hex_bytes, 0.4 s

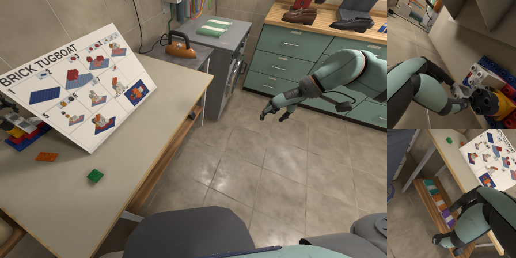R 261 369 311, 0 100 -1, -100 0 7, 32, tips 12 9 104, 13 69 105, 5 37 62. L -656 405 353, -13 99 9, -47 2 -88, 16, tips 13 -18 105, 13 -57 106, 5 -38 53. Base. Camera 1393, 1 81 59, 100 -1 0

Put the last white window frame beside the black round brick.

8008008008008008009CA8008008008008008008008008007FD8188247F88027E5FBB800800800800800800800800800800800800
